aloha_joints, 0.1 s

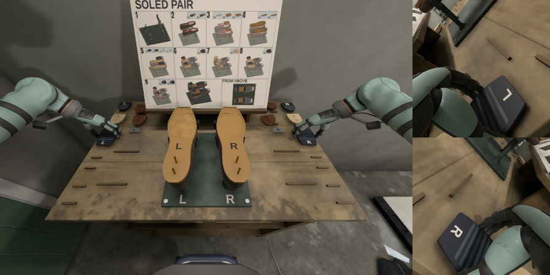R joints 70 73 -46 63 152 -101 -51, 589 -386 15, 0 0 -100, 10 100 0, 65, tips 13 1 105, 18 79 106, 3 79 105. L joints 71 73 -48 63 153 -102 -53, 586 385 15, 1 0 -100, -5 100 0, 64, tips 13 -1 105, 18 -77 106, 3 -78 105. Torso joints 121. Base. Head 0 33. Camera 238 0 417, 64 0 -77, 0 -100 0
[1.237, 1.282, -0.841, 1.100, 2.678, -1.782, -0.925, 0.80, 0.013, -0.001, 0.105, 0.018, -0.077, 0.106, 0.003, -0.078, 0.105, 1.218, 1.278, -0.806, 1.102, 2.648, -1.768, -0.885, 0.81, 0.013, 0.001, 0.105, 0.018, 0.079, 0.106, 0.003, 0.079, 0.105, 0.121, 0.000, 0.000, 0.000, 0.002, 0.569]

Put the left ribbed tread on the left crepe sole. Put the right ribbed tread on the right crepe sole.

[1.237, 1.282, -0.841, 1.100, 2.678, -1.782, -0.925, 0.62, 0.013, -0.015, 0.105, 0.017, -0.068, 0.106, 0.004, -0.073, 0.105, 1.218, 1.278, -0.806, 1.102, 2.647, -1.767, -0.885, 0.62, 0.013, 0.013, 0.105, 0.018, 0.071, 0.107, 0.003, 0.073, 0.104, 0.121, 0.000, 0.000, 0.000, -0.001, 0.566]
